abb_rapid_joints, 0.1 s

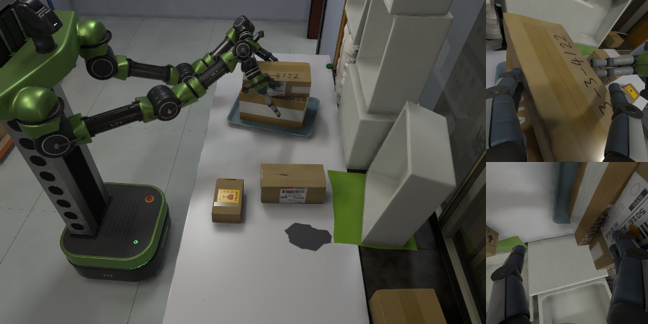R joints -34 81 34 -44 -100 -58, 803 150 952, 59 19 -79, -9 98 17, 126, tips 0 -75 146, 12 74 146, -12 74 146. L joints 27 58 71 93 -107 71, 760 320 992, 67 -59 -45, -50 -81 31, 126, tips 0 75 145, 12 -74 146, -12 -74 146. Torso joints 310. Camera 777 -1038 1845, -6 68 -73, 100 8 -1
T_ROB_R: MoveAbsJ [-34.3,81.4,33.6,-44.1,-99.5,-58.1], vmax, fine, tool0;
T_ROB_R: g_MoveTo 126.1;
T_ROB_R: Set_thumb [0.0,-74.9,145.6];
T_ROB_R: Set_index [11.5,73.9,146.3];
T_ROB_R: Set_middle [-11.5,74.2,146.4];
T_ROB_L: MoveAbsJ [27.0,58.4,70.7,93.3,-107.4,70.6], vmax, fine, tool0;
T_ROB_L: g_MoveTo 126.1;
T_ROB_L: Set_thumb [0.0,75.2,145.4];
T_ROB_L: Set_index [11.5,-73.5,146.4];
T_ROB_L: Set_middle [-11.5,-73.7,146.4];
Set_torso [310.0];

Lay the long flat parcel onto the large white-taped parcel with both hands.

T_ROB_R: MoveAbsJ [-35.0,80.9,33.8,-43.9,-99.1,-57.3], vmax, fine, tool0;
T_ROB_R: Set_index [11.5,88.8,138.5];
T_ROB_R: Set_middle [-11.5,100.2,130.8];
T_ROB_L: MoveAbsJ [26.4,58.5,69.1,94.5,-108.3,69.4], vmax, fine, tool0;
T_ROB_L: g_MoveTo 116.6;
T_ROB_L: Set_index [11.5,-53.4,151.6];
T_ROB_L: Set_middle [-11.5,-47.6,152.3];
